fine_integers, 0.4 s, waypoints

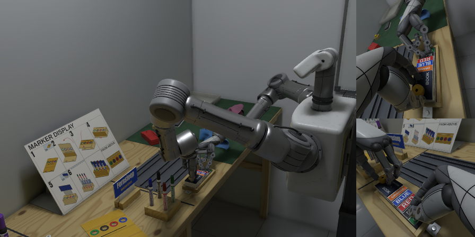R 518 -51 34, -31 59 -75, 88 47 0, 0, tips 17 42 133, 18 59 135, 7 47 79, -11 43 70. L 515 66 58, -1 -1 -100, -47 88 0, 33, tips 14 -26 134, 26 -75 136, 6 -76 135, -11 -43 71. Base. Camera -185 1319 916, 48 -79 -39, -86 -51 -3
51827,-5148,3408,-12742,-21221,-4919,0,1725,4228,13342,1794,5895,13476,684,4661,7884,-1072,4348,6991,51549,6607,5813,7575,-30370,58,3343,1449,-2588,13436,2557,-7549,13554,638,-7554,13534,-1082,-4331,7106,0,0,0

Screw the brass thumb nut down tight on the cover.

51870,-5098,3325,-12774,-21222,-4919,213,1607,3629,13511,1726,6253,13600,682,4671,8024,-1074,4352,7109,51634,6895,5481,9182,-30043,25,3358,1435,-2509,13435,2556,-7552,13552,637,-7496,13529,-1083,-4314,7110,5,2,3
